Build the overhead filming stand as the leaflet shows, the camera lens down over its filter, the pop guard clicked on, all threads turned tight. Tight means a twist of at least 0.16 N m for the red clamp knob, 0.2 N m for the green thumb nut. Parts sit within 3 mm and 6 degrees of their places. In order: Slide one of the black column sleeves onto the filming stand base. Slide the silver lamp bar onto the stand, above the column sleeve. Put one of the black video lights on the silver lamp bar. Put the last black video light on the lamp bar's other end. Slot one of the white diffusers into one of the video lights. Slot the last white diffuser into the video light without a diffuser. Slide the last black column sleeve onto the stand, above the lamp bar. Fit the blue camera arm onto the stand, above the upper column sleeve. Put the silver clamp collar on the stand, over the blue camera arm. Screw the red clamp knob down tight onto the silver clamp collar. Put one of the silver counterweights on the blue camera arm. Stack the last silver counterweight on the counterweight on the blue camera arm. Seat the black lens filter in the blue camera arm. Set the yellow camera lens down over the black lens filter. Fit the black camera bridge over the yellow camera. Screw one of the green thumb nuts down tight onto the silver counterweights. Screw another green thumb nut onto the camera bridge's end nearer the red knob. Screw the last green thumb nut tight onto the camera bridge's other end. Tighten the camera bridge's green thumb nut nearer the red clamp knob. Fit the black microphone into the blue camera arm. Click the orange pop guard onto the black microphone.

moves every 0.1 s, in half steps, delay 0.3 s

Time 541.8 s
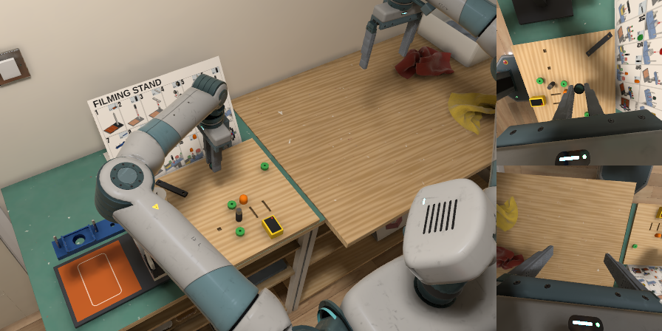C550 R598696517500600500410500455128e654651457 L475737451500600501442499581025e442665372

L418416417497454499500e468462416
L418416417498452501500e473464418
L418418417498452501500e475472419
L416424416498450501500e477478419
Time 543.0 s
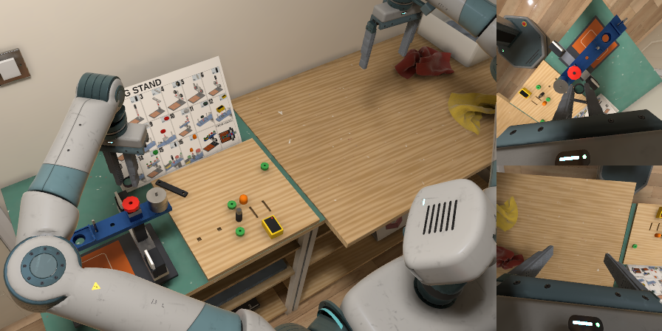C550 R598696517500600500411500455128e654651457 L429706408500600501400500502025e425656323

L407526406498446501500
L430552429498458501500
L458576455498474501500
L481576480
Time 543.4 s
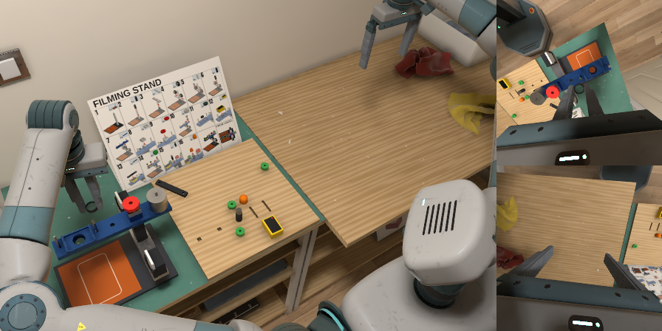C550 R598696517500600500410500455128e654651457 L411708391501600501405501468025e421662308

L495558493
L502530499
L504512498
hold
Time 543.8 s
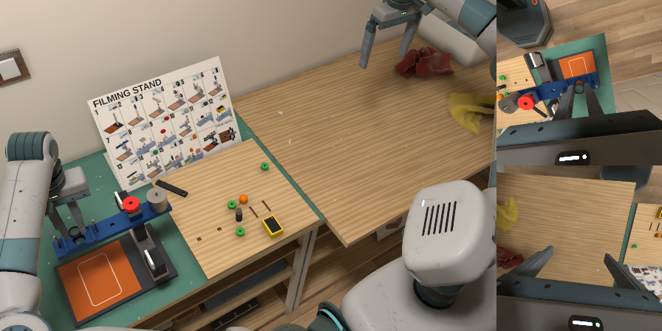C550 R598696517500600500410500455128e654651457 L405721386500600500410500457025e420669303

hold
hold
hold
hold
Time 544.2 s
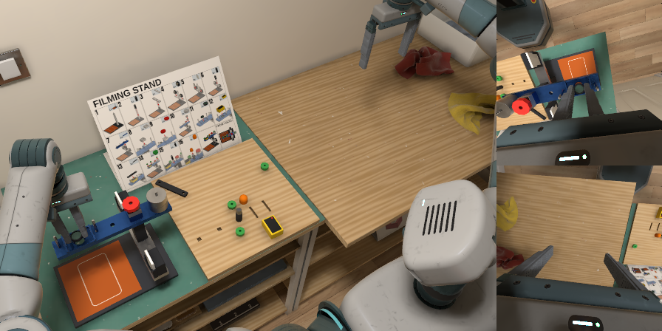C550 R598696517500600500411500455128e654651457 L405722386500600500410500457025e419670302

L504496500
L506496500
hold
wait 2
L502504499
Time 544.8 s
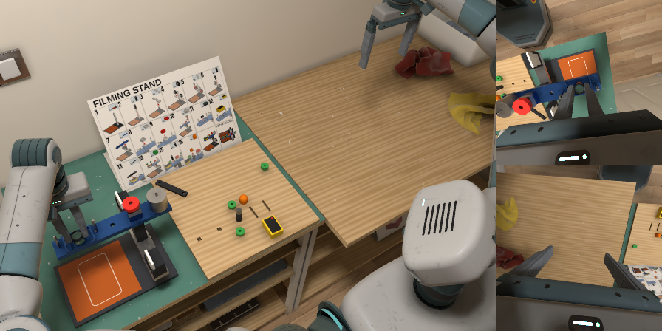C550 R598696517500600500411500455128e654651457 L405722386500600500410500457025e419670303

L503510501
L503512501
L502512499
L502510499e501496502
L501510497
